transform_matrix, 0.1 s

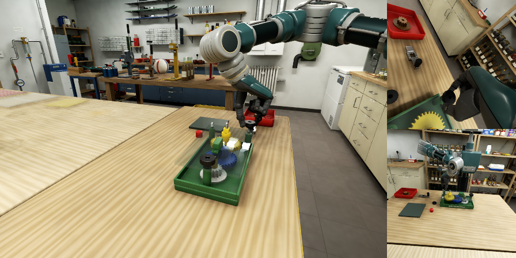R 438 -210 100, 0 1 -100, -80 -59 -1, 13, tips 15 27 124, 16 66 125, 7 45 62, -10 43 56, -22 42 51. Base. Camera 383 331 290, 35 -86 -37, -93 -38 -1
matrix: 0.594 -0.805 0.002 0.438 -0.805 -0.594 0.009 -0.210 -0.006 -0.007 -1.000 0.100; gripper: 0.013; thumb: 0.015 0.027 0.124; index: 0.016 0.066 0.125; middle: 0.007 0.045 0.062; ring: -0.010 0.043 0.056; little: -0.022 0.042 0.051
base: 0.000 0.000 0.000

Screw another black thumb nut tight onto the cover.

matrix: 0.593 -0.805 0.002 0.438 -0.805 -0.593 0.009 -0.210 -0.006 -0.007 -1.000 0.095; gripper: 0.000; thumb: 0.016 0.044 0.119; index: 0.018 0.050 0.120; ring: -0.010 0.044 0.055; little: -0.021 0.041 0.051
